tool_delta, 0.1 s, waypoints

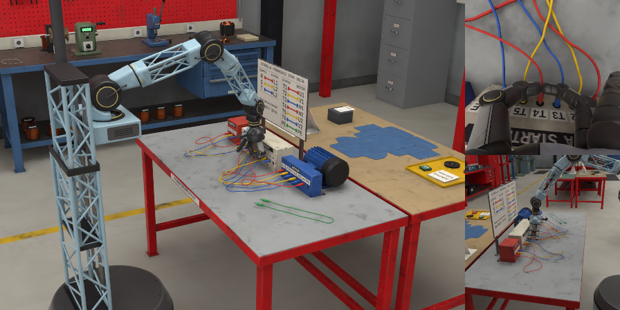R 122 1175 2857, 5 100 1, -52 2 85, 0, tips 0 -13 158, 30 123 158, 0 8 161, -30 126 156. Camera 1222, 0 38 93, 100 0 0

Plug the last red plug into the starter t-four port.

R496503497500494498500t500505497i500503497m500494497r500502498
